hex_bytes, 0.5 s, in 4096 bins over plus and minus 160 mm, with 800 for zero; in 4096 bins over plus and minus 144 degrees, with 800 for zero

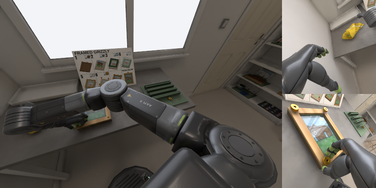R -307 492 242, 0 100 0, 64 0 77, 31, tips 15 24 124, 24 70 125, 6 70 125, -10 41 63, -22 40 57. L -478 192 -114, 0 100 0, 59 0 -81, 96, tips 15 12 123, 21 -106 124, 4 -106 125, -13 -107 122, -28 -104 102. Base. Head -36 41. Camera 540, 4 71 71, 100 -6 0

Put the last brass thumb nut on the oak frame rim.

7DE861721800800800AD38008008008008008008008008008018038167FA7FF810800800800800800800000800800800800800800800800800800800800800800800800800800800800
